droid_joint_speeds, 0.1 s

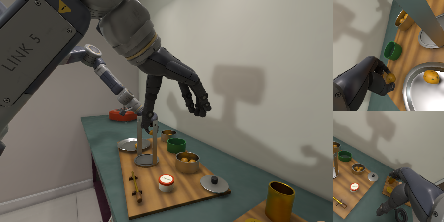R joints 40 44 -33 109 45 -95 7, 516 -197 291, 11 21 -97, 95 26 16, 96, tips 15 -12 123, 21 106 124, 4 106 125, -13 107 122, -28 104 102. L joints 55 94 -134 88 18 -14 64, 558 324 86, 23 25 -94, -85 52 -7, 15, tips 15 -26 124, 16 -68 125, 7 -45 63, -10 -42 56, -22 -41 51. Torso joints 614. Base. Camera 427 -509 360, 24 95 -18, 97 -24 2

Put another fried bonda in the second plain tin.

[0.00, 0.00, 0.00, 0.01, 0.00, 0.00, 0.00, 0.00, 0.000, 0.000, 0.000, 0.000, 0.000, 0.000, 0.000, 0.000, 0.000, 0.000, 0.000, 0.000, 0.000, 0.000, 0.000, -0.61, 0.34, -0.64, -0.64, 0.89, 0.76, 0.39, 1.00, 0.000, 0.000, 0.000, 0.000, 0.000, 0.000, 0.000, 0.000, 0.000, 0.000, 0.000, 0.000, 0.000, 0.000, 0.000, 0.000, 0.000, 0.000, 0.00]
